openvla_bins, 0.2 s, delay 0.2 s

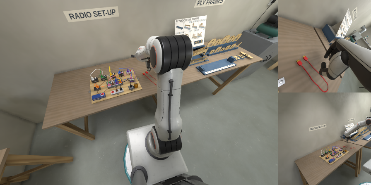R 126 -241 919, 19 53 83, 55 -76 36, 9, tips 25 45 154, 25 89 157, 8 61 105, -14 57 94, -30 56 84. Base. Camera 715, 0 -58 -81

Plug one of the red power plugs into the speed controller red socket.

125 135 147 127 127 150 18 128 128 128 128 128 128 128 128 128 128 128 128 128 128 128 128 128 128
